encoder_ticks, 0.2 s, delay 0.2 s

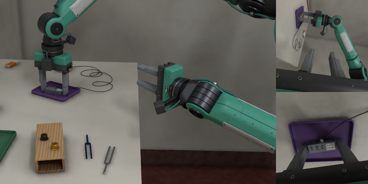R joints -50 117 5 75 126 -52 142, 518 -696 18, 1 0 -100, -40 91 0, 69. L joints 51 -4 -75 86 -89 15 -131, 460 -363 149, 0 -100 0, 0 0 100, 34. Torso joints 560. Camera 1257 374 584, -66 -63 -41, -70 72 3
1484,3379,2109,2900,3482,1455,3665,69,2625,2006,1192,3029,1033,2214,552,34,560

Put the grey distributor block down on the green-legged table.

1565,3378,2079,2917,3468,1410,3675,69,2625,2006,1192,3029,1033,2214,552,34,560
